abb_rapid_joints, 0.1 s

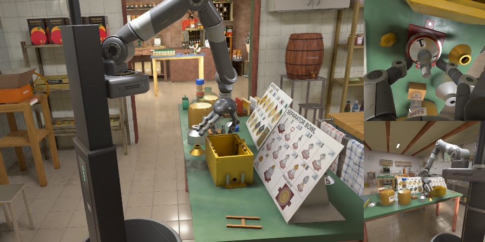R joints 44 54 22 112 -51 30 -156, 495 -198 102, -4 2 -100, -93 36 4, 50, tips 0 -37 175, 30 124 157, 0 36 178, -30 125 157. Torso joints 921. Base. Camera -428 -1214 629, 52 79 -32, 82 -56 -4
MoveAbsJ [44.2,53.5,22.2,111.6,-51.0,29.8,-156.0], vmax, fine, tool0;
g_MoveTo 49.6;
Set_thumb [0.0,-37.4,175.5];
Set_index [30.3,124.4,157.1];
Set_middle [0.0,35.5,177.9];
Set_ring [-30.3,124.5,157.1];
Set_torso [921.4];
Set_base [0.0,0.0,0.0];

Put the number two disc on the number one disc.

MoveAbsJ [43.6,51.4,23.3,111.6,-48.4,31.8,-152.5], vmax, fine, tool0;
g_MoveTo 50.3;
Set_thumb [0.0,-38.3,175.4];
Set_index [30.3,124.0,157.5];
Set_middle [0.0,34.8,177.8];
Set_ring [-30.3,123.9,157.5];
